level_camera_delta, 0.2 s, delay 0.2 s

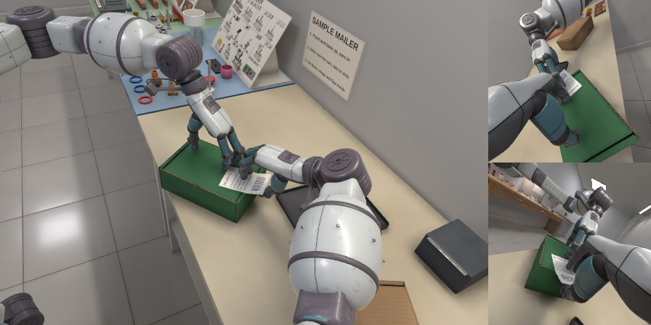R 62 607 590, -31 90 30, -67 -43 60, 41, tips 21 28 153, 30 88 155, 6 91 155. L -55 589 670, -6 100 6, -84 -9 53, 83, tips 21 -9 153, 29 -110 155, 4 -114 155. Base. Camera 690, 4 68 74, 100 -6 0

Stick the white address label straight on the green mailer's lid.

R501506501498501500498t500500500i500500500m500495500 L465505530500501502496t500500500i500502500m503507500 B500500500
